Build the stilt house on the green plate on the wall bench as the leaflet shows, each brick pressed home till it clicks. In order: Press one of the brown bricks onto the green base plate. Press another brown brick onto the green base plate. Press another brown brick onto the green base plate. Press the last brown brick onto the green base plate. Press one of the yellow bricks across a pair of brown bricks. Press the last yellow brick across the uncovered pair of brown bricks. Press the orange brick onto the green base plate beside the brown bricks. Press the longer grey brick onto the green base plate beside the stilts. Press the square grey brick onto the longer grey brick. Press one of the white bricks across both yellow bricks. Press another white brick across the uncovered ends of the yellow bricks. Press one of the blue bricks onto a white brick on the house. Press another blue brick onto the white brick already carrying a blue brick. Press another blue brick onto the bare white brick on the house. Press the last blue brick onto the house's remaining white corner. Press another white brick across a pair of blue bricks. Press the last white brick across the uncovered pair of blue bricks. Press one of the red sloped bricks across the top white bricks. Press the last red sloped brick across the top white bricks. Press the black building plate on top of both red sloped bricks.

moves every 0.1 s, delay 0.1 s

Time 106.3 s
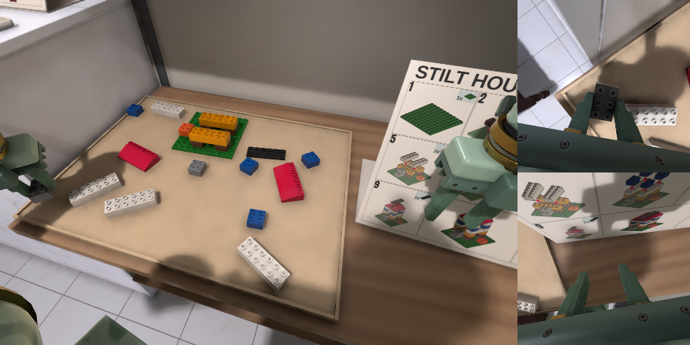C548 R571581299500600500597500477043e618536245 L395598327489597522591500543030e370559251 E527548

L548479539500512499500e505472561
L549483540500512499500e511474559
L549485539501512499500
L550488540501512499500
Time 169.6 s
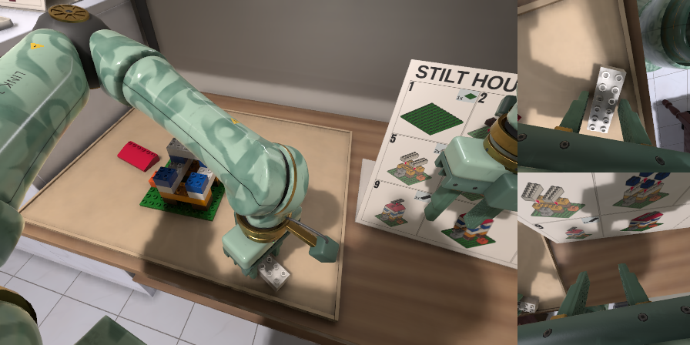C548 R571581299500600500597500477043e617536244 L502607292500600500429500430043e444534331 E527548

L500500499500501500469
hold
L499497500500499500500
L495486504500497500500
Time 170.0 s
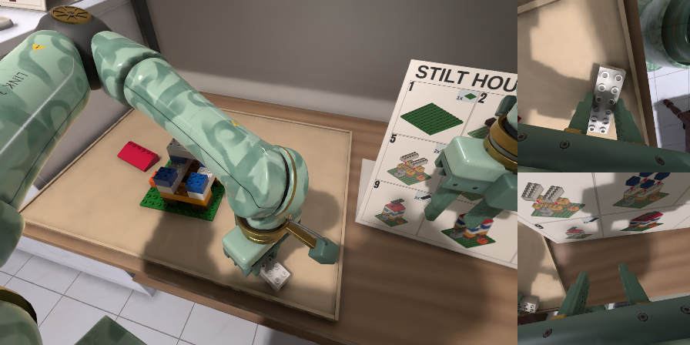C548 R571581299500600500597500477043e617536244 L502607292500600500429500430030e444534331 E527548

L489472509500496500500
L478462517500492500500
L469457525500487500500
L463458532500484500500
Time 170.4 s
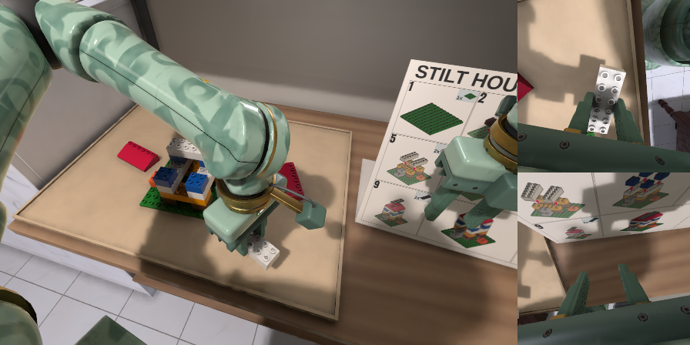C548 R571581299500600500597500477043e617536244 L496594298501600500436501423030e434527329 E527548

L459463535500483501500
L458474536500482501500
L458486536500482501500
L460497533500484501500
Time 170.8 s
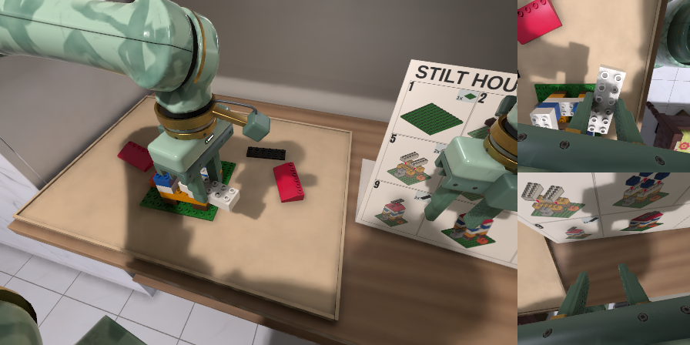C548 R571581299500600500597500477043e618536244 L476580315501600500461500408030e403523317 E527548

L464503530500485501500
L474507522500489501500
L484508513501493501500
L492505506
